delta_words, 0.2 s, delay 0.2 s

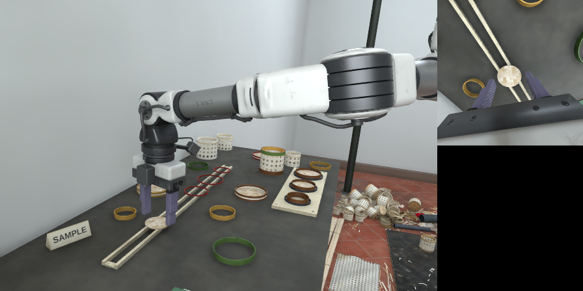R -111 325 655, 0 100 0, 80 0 -60, 64. Base. Camera 357, 1 25 97, 100 -5 0

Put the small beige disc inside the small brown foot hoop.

R left 1 down 12 away 2 B500500500
